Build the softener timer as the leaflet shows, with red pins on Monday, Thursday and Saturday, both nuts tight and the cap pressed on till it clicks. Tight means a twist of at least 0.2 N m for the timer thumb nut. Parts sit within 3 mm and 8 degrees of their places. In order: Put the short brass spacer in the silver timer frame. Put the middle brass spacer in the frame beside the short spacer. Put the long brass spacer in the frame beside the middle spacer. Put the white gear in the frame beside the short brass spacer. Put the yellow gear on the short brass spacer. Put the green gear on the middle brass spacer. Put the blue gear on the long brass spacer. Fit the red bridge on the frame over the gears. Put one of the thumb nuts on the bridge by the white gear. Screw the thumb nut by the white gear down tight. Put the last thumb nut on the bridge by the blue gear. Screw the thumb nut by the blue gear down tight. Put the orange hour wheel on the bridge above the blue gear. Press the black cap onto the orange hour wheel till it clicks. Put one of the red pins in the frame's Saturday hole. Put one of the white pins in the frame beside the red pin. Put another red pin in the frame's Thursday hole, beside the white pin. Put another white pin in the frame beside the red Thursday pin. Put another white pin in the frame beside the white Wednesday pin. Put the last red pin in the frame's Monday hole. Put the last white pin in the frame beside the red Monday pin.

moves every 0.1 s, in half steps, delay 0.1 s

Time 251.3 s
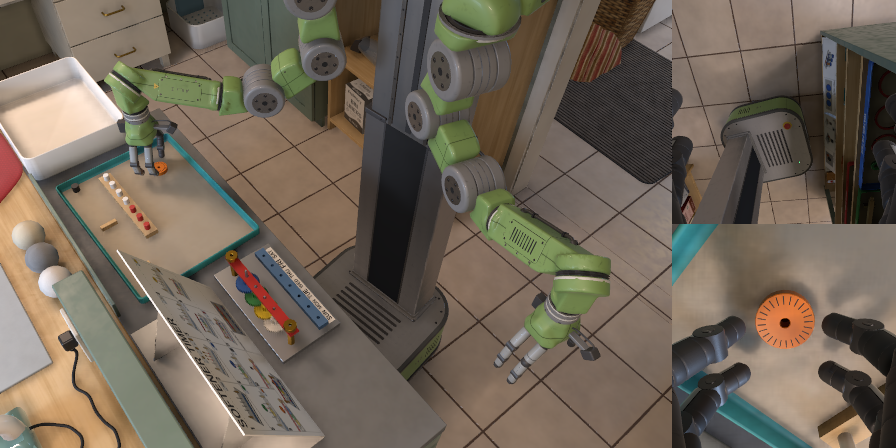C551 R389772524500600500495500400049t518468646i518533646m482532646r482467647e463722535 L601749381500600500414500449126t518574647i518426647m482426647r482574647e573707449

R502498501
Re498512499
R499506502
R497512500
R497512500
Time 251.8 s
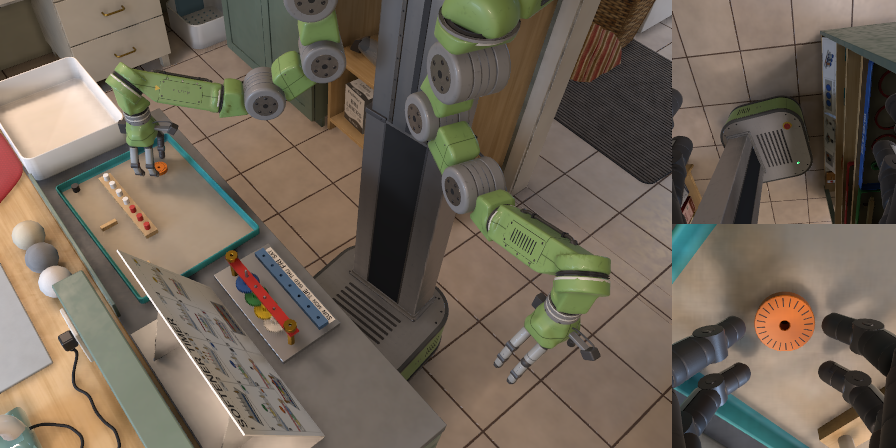C551 R388773524500600500495500400049t518468646i518533646m482532646r482467647e464724535 L601749381500600500414500449126t518574647i518426647m482426647r482574647e573708449

R500514500
hold
hold
hold
R500500503t500505500i500495500m500495500r500505500
Rt500511500i500489500m500489500r500511500
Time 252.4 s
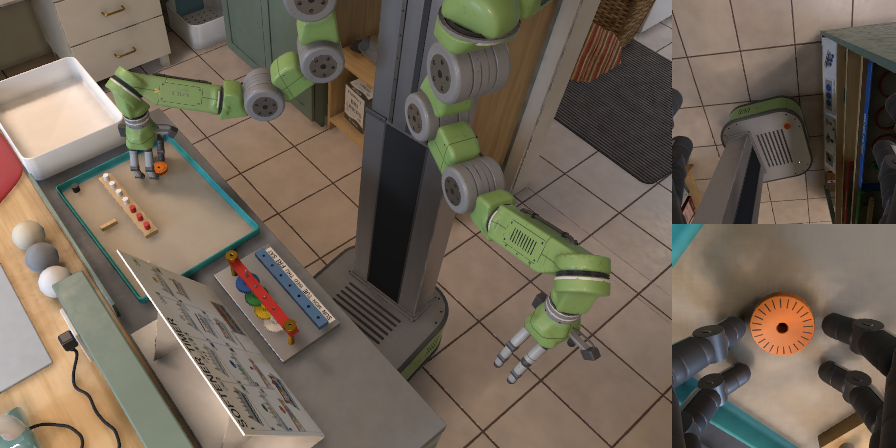C551 R388775524500600500495500400049t518468646i518533646m482532646r482467647e463724535 L601749381500600500414500449126t518574647i518426647m482426647r482574647e573708449

Rt500508500i500492500m500492500r500508500
Rt500503499i500494499m500494499r500506499
R503500502t500506497i500488496m500492497r500508497
Rt500510496i500482494m500487495r500513495
Ri500484495
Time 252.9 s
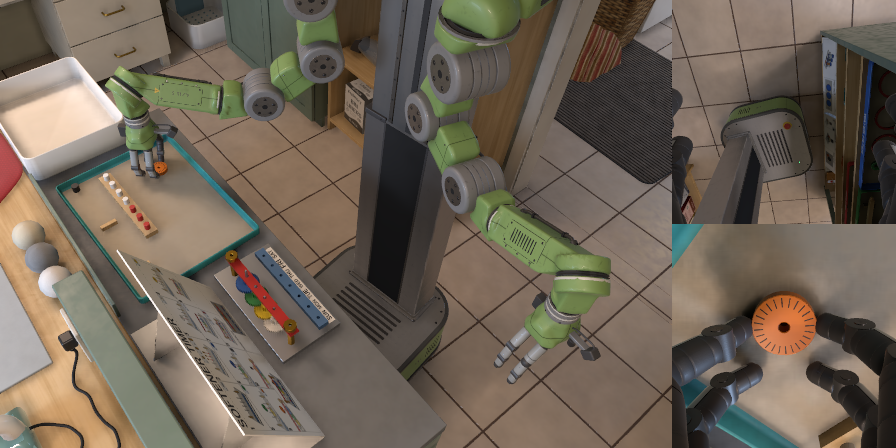C551 R388775524500600500495500400038t518473646i518527647m482522646r482478646e463724535 L601749381500600500414500449126t518574647i518426647m482426647r482574647e573708449

Rt500513497i500483496m500491498r500509498
hold
Rm500498500
Ri500482495
R500490500
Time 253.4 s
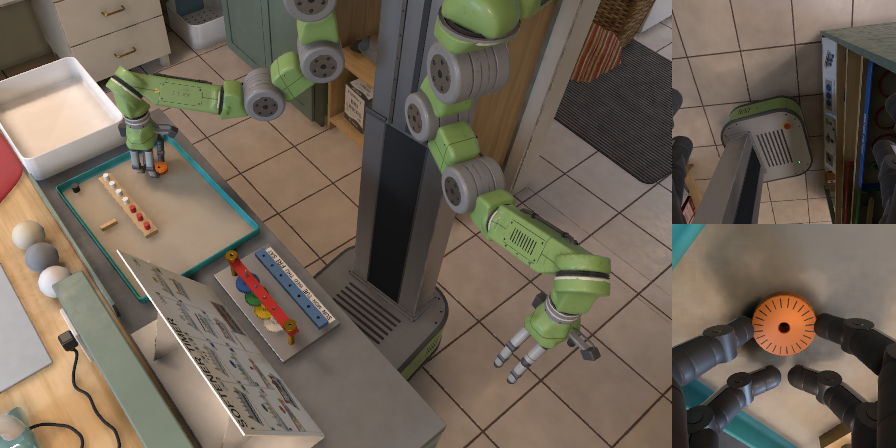C551 R388775524500600500495500400036t518474646i518527647m482510642r482490642e464724535 L601749381500600500414500449126t518574647i518426647m482426647r482574647e573708449

R500472500
R503450487502496501500
R506432464502488501500
R518424433500480500500
R534428407500474497500
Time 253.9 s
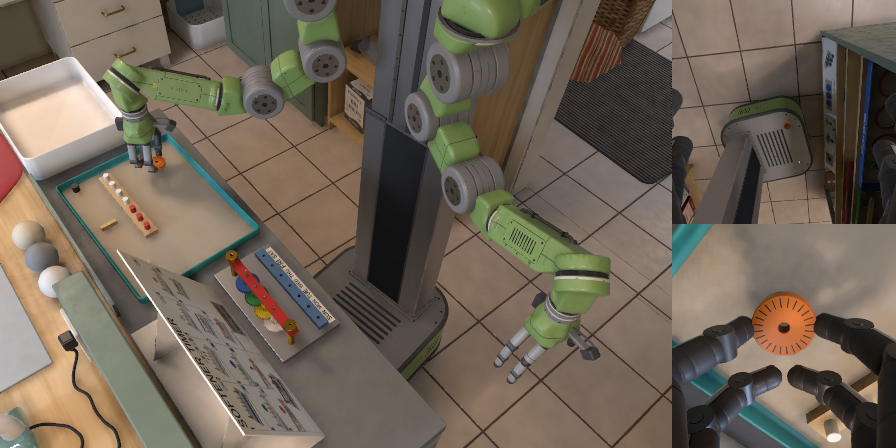C551 R388768522499600500497500400036t518474646i518526647m482510642r482491642e463721534 L600748381500600500414500449126t518574647i518426647m482426647r482574647e573708449

R549436391500468497500
R560446387501464498500
R567454387498460499500
R572460388498458499500
R577464390498456499500
